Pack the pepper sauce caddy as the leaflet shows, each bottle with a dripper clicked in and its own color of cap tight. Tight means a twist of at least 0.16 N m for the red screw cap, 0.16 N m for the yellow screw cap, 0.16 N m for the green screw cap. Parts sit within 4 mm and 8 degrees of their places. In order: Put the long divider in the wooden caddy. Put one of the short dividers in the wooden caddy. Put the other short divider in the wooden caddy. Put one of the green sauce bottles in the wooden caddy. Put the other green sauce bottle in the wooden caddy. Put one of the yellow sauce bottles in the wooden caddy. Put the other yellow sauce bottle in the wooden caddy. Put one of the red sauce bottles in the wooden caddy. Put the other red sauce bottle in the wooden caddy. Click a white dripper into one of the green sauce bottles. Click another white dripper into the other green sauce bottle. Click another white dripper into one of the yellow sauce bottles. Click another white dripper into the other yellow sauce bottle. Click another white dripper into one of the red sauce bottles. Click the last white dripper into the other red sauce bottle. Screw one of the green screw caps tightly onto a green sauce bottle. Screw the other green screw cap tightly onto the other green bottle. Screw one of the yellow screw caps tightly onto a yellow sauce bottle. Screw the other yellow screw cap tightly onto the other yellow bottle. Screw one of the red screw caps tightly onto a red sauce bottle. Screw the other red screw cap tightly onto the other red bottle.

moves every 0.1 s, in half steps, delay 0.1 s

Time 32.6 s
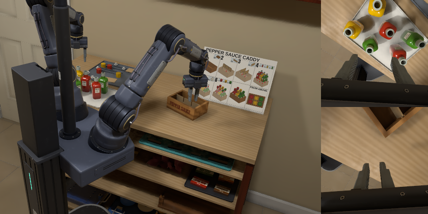C530 R553702615500600501598500518020e516605557 L400689683500600500597500524066e379591618

R487460374498556499500 L428514517500434500500
R486460371498558499500 L428514517502432501500
R483458372497558501500 L427514514500432500500
R481458373499558502500 L427512514500432500500
R479458376499558502500 L427514514500432500500
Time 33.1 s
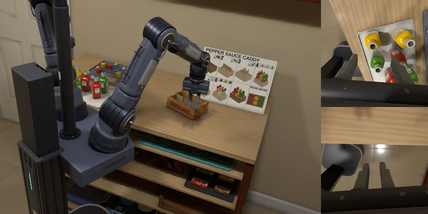C530 R550691583500600501594500467020e505593532 L381693688500600500566499576066e381591621

R478462382499554502500 L427514514502434501500
R483468403497544501500 L426514513502434501500
R487478430498532499500 L426514511500434500500
R494488463498518499500 L425514510500432500500
R498494486 L426514509500434500500
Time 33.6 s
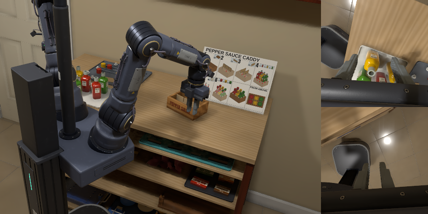C530 R545683556500600501572500431020e492591508 L362697691500600500510500599066e382594630

L426514509500434500500
L426514509500434500500
L427514507502434501500
L430512504502438501500
L444510503500450500500
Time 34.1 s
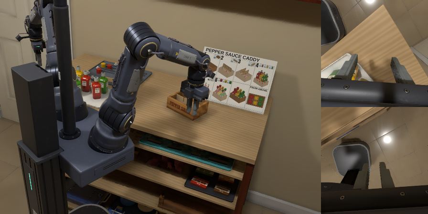C530 R545682555500600500570500429020e492591507 L343701694500600500452500588066e382600641

L458506503500462500500
L478502502502482501500
L492500498
hold
L501498498500500500500
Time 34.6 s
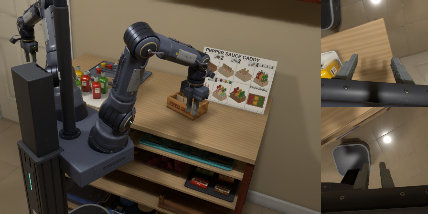C530 R545682555500600500570500429020e492591507 L334703695500600501429500571066e381603646

hold
hold
hold
B499501496
B497502488
B495505478
